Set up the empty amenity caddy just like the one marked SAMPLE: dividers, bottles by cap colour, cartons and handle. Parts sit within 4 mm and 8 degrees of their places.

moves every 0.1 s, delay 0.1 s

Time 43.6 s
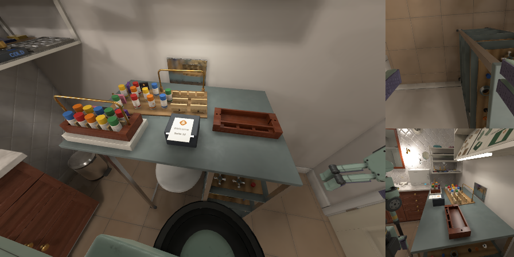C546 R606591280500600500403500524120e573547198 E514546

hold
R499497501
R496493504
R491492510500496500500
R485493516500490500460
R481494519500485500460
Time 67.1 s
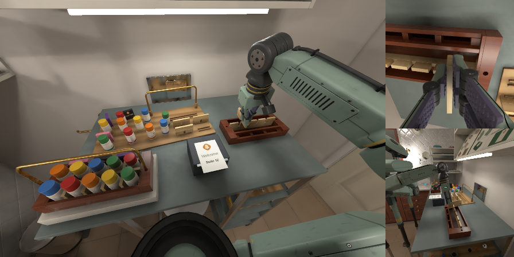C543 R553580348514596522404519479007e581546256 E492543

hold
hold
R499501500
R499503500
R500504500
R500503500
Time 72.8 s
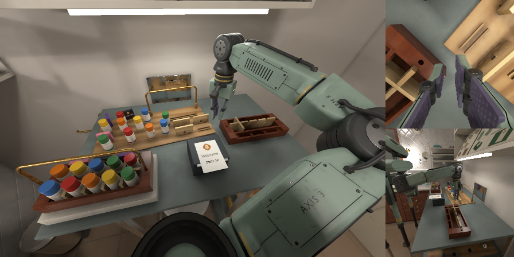C543 R524583361500600500419501559015e568541287 E492543

R480500508501519500500
R480500508500520500500
R480500507500519501500e491500514
R481500507500519501500e493506515
R483501507500519500500e492503513
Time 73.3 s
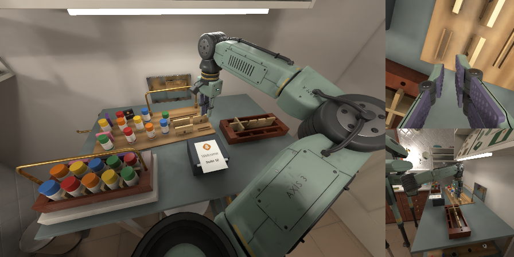C543 R513583366500600500445500583015e564542294 E492543

R480500507500519500500e489497513
R479500507500517500500e489500514
R484503506500511500500e493507513
R489507505e497511511
R495505502e500507505
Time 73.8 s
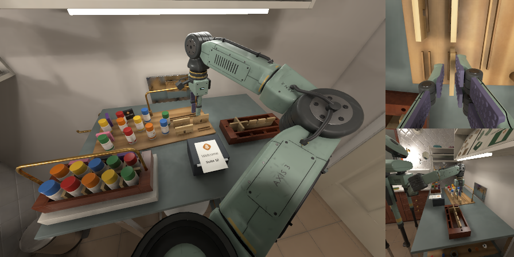C543 R503584369500600499470501595015e559543302 E492543

hold
hold
R500500500
hold
R500503500
R500506499
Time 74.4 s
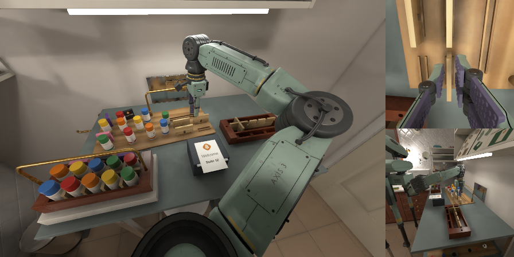C543 R502585369500600500470500595015e559544302 E492543

R501511499
R501514500
R500513500
R500509500
R500504500
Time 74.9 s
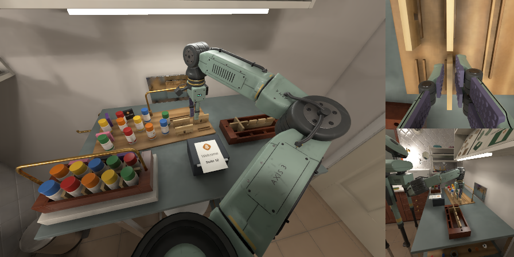C543 R503591369500600500470500595015e561547302 E492543

hold
hold
R500500500501500500485
hold
hold
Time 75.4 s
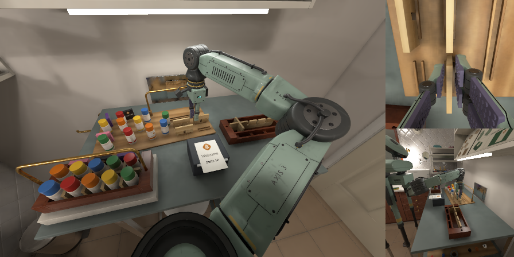C543 R503592369500600501470499595010e561547302 E492543

hold
hold
hold
hold
hold
